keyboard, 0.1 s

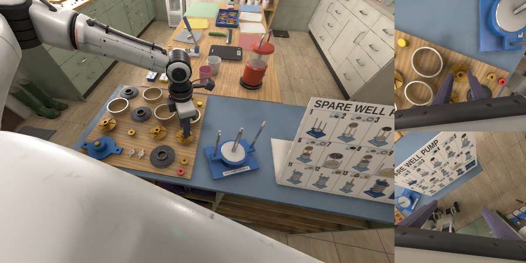R 481 157 40, 0 100 0, 62 0 -78, 128. L -47 470 348, 0 100 0, 32 0 -95, 39. Base. Head 23 54. Camera 1358, 0 81 58, 100 0 0

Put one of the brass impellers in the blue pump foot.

L> a1 f8 e1
